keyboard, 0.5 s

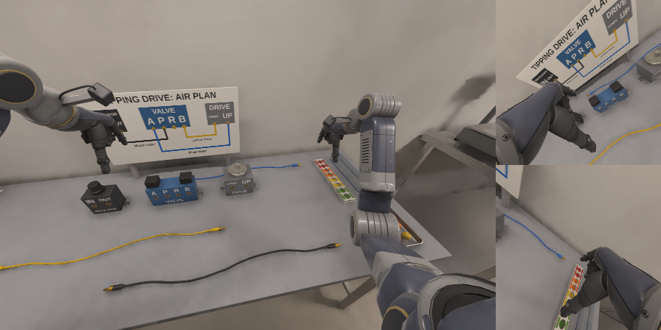R 293 372 539, 5 100 4, -18 -3 98, 72, tips 15 -12 123, 16 105 124, 6 43 75, -10 40 66, -21 39 60. L -336 264 363, 0 100 0, 17 0 -98, 72, tips 15 12 123, 16 -105 124, 6 -43 75, -10 -40 66, -21 -39 60. Base. Head -10 40. Camera 596, 0 64 77, 100 0 0

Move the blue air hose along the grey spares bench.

R> x1 B 47 -3 0.5
